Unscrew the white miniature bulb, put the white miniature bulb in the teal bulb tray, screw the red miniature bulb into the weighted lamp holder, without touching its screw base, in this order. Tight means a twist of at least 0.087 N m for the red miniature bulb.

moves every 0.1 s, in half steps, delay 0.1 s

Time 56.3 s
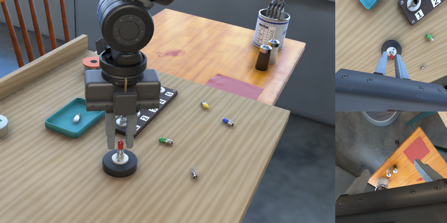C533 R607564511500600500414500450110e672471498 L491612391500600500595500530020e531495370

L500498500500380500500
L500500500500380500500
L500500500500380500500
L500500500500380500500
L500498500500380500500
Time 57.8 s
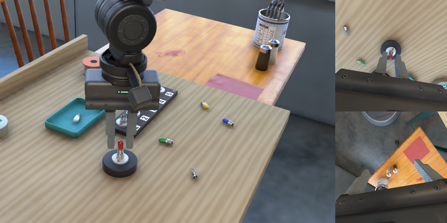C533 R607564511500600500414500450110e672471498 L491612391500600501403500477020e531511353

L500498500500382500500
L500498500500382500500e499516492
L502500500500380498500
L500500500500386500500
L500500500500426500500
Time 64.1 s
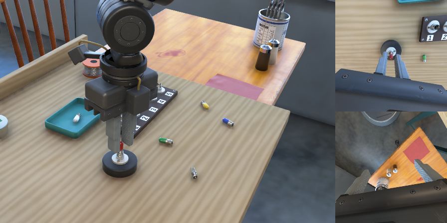C533 R607564511500600500414500450110e672471498 L491612391500600500561500579019e531498366

L500500500500378500500e499516480
L500500500500380500500
L500500500500380500500
L500500500500380500500
L500500500500378500500
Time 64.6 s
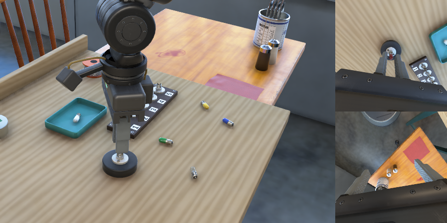C533 R607564511500600500414500450110e672471498 L491612391500600501463499593019e531503360

L502500500500378500500
L502498500500380498500
L502498500500380498500
L500500500500380500500
L500500500498380500500
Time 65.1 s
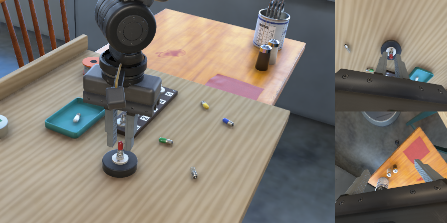C533 R607564511500600500414500450110e672471498 L491612391500600501401500516019e531509354

L500500500500378498500
L500500500500380500500e498518489
L500500498500380500500
L502500498500378500500
L502500500500378498500
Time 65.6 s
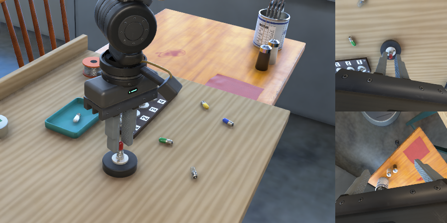C533 R607564511500600500414500450110e672471498 L491612391500600500436500423019e530514351

L500498500500388498500
L500500500500424500500
hold
hold
L502498502500500500492
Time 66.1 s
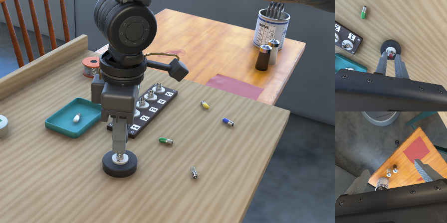C533 R607564511500600500414500450110e672471498 L491612391500600500495500400019e530518349

hold
hold
L500500500500500500496
hold
L500500500500500500497
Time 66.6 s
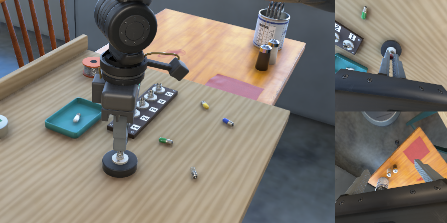C533 R607564511500600500414500450110e672471498 L491612391500600500496500400009e530519349

hold
L500500500500500500497
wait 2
L500500500500546500497
L500502500500592500500
L500504500500618500500
L500506500500622500500e502476514
L500506500500622500500
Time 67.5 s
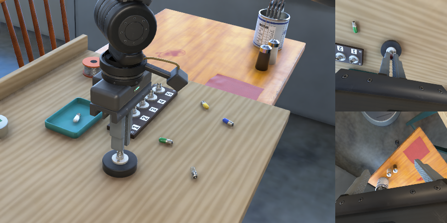C533 R608564511500600500414500450110e672471498 L491612391500600500449500414009e530517350

L500506500500622500500
L500506500500622500500
L500506498500620500500
L500506498500622500500
L500506500498620500500
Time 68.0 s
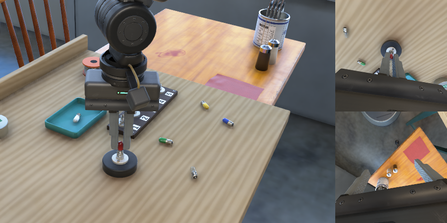C533 R608564511500600500414500450110e672472498 L491612391500600501400500501009e530511354

L500506500498620502500
L500506500500622502500
L500504500500620500500
L500504500500622500500e499476526
L500504500500620500500
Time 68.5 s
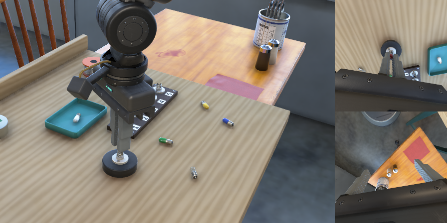C533 R608564511500600500414500450110e672472498 L491612391500600500450500586009e531505358

L500504500500620500500
L500504500500620500500
L500504500500622500500
L500504500500622500500
L500504500500620500500
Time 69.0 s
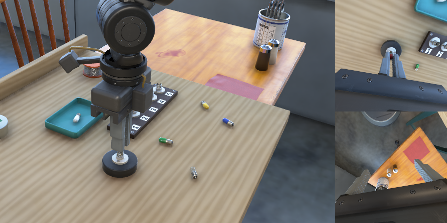C533 R608564511500600500414500450110e672471498 L491612391500600500549500587009e531500364

L500504500500622500500
L500504500500620500500e498480536
L500504500500620500500
L500504500500620500500
L500504500500622500500
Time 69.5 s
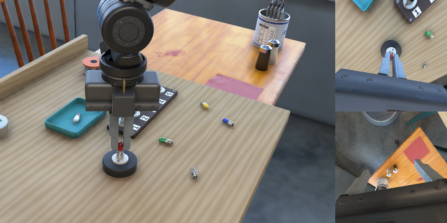C533 R608564511500600500414500450110e672471498 L491612391500600500600500503009e531495372

L500504500500622500500
L500502500500620500500
L500500500500612500511
L500500500500574500500
hold
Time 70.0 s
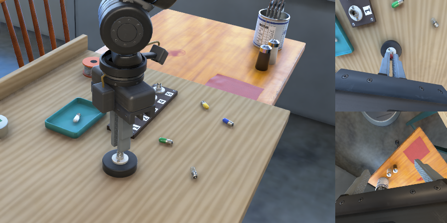C533 R607564511500600500414500450110e672471498 L491612391500600500555500416012e531492380

L500498500500506502500
hold
L500500500500500500500
hold
hold
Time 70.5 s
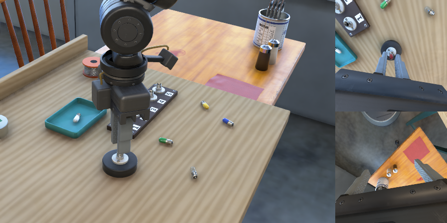C533 R607564511500600500414500450110e672471498 L491612391500600500542500409020e531491381

hold
hold
L502498500500454500500
L502498500500408500500
L500500500500382500500
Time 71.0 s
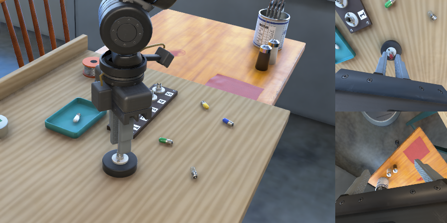C533 R607564511500600500414500450110e672471498 L491612391500600500558500419020e531492380

L500500500500378500500
L500500500500378500500e501512474
L502498500500380500500
L502498500500380500500
L500498500500380500500
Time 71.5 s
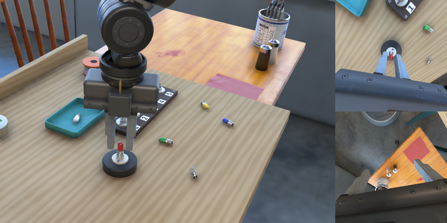C533 R607564511500600500414500450110e672471498 L491612391500600500600500509020e531495372

L500500500500380500500
L500500500500378500500
L500500500500378500500
L500500500500378500500
L502500500500378500500
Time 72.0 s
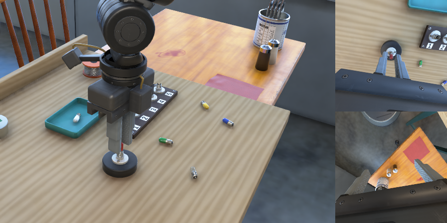C533 R607564511500600500414500450110e672471498 L491612391500600500544500590020e531499364

L500498500500380500500
L500498500500378500500e499518484
L500500500500380500500
L502500500500380498500
L500500500500378498500
